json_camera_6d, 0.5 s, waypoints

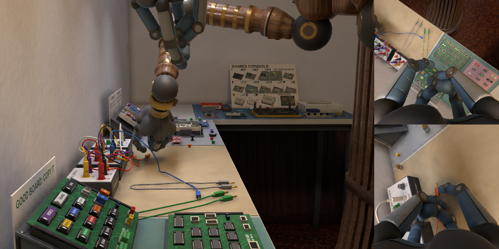R -126 80 1475, -21 66 72, 27 75 -61, 0, tips 0 20 148, 20 0 179, 0 -24 107, -20 0 179. L -9 -127 798, 21 86 47, 97 -11 -22, 0, tips 0 -20 149, 20 0 179, 0 24 107, -20 0 179. Base. Camera 383, 0 -98 -18
{"right": {"position": [-0.126, 0.080, 1.475], "rotation": [0.939, -0.062, 0.337, 0.268, 0.748, -0.608], "gripper": 0.000, "thumb": [0.000, 0.020, 0.148], "index": [0.020, 0.000, 0.179], "middle": [0.000, -0.024, 0.107], "ring": [-0.020, 0.000, 0.179]}, "left": {"position": [-0.009, -0.127, 0.798], "rotation": [0.132, -0.504, 0.854, 0.970, -0.113, -0.216], "gripper": 0.000, "thumb": [0.000, -0.020, 0.149], "index": [0.020, 0.000, 0.179], "middle": [0.000, 0.024, 0.107], "ring": [-0.020, 0.000, 0.179]}, "base": [0.000, 0.000, 0.000]}

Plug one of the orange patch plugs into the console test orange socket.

{"right": {"position": [-0.137, 0.096, 1.489], "rotation": [0.910, -0.071, 0.409, 0.318, 0.752, -0.577], "gripper": 0.000, "thumb": [0.000, 0.026, 0.143], "index": [0.020, 0.000, 0.179], "middle": [0.000, -0.026, 0.113], "ring": [-0.021, -0.001, 0.179]}, "left": {"position": [-0.010, -0.127, 0.799], "rotation": [0.132, -0.503, 0.854, 0.970, -0.113, -0.216], "gripper": 0.000, "thumb": [0.000, -0.026, 0.141], "index": [0.020, 0.000, 0.178], "middle": [0.000, 0.026, 0.113], "ring": [-0.020, 0.000, 0.178]}, "base": [0.000, 0.000, 0.000]}
